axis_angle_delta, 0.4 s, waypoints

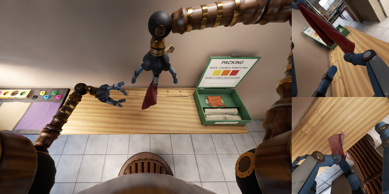R 520 -47 409, 0 0 -100, -100 0 0, 0, tips 0 -10 176, 115 0 177, 0 9 175, -115 0 177. L 542 153 222, -8 -97 -21, -100 8 0, 31, tips 0 25 179, 145 0 159, 0 -25 179, -146 0 158. Base. Head 0 56. Camera 108 2 871, 56 0 -83, 0 -100 0

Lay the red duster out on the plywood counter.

right position: -0.1 -0.1 0.0; thumb: 0.0 1.3 -0.9; index: 0.0 0.0 0.0; middle: 0.0 -2.0 -1.4; ring: -0.1 0.0 -0.1
left position: 3.9 -11.2 0.9; rotation: -0.52 0.07 -0.85 15.7; thumb: 0.0 0.0 0.0; index: 0.2 0.0 -0.2; middle: 0.0 0.1 0.0; ring: 0.0 0.0 0.0
base: 0.0 0.0 0.0
